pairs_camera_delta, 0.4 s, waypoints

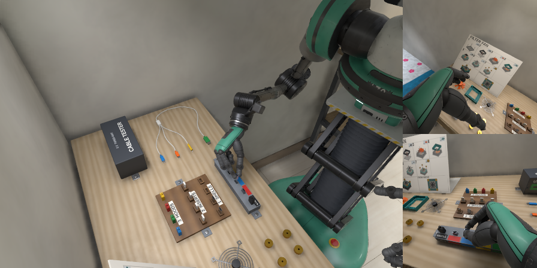R 102 117 819, 29 96 7, -92 30 -25, 0, tips 15 38 124, 16 53 126, 7 44 67, -9 41 59, -21 40 54. L 317 149 474, -75 25 61, 26 -73 63, 96, tips 15 12 123, 21 -106 124, 4 -106 125, -13 -107 122, -28 -104 102. Base. Camera 737, -2 -69 -73

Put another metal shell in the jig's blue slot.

R: position x=+1 y=+9 z=+9 rotation rx=-0.3 ry=+2.2 rz=+4.1 thumb thumb_x=+1 thumb_y=+7 thumb_z=-2 index index_x=+1 index_y=-7 index_z=-2 middle middle_x=+0 middle_y=+0 middle_z=+0 ring ring_x=+0 ring_y=+0 ring_z=+1 little little_x=+0 little_y=+0 little_z=+1 | L: position x=+0 y=+0 z=+0 | base forward=+0 left=+0 turn_left=+0.0
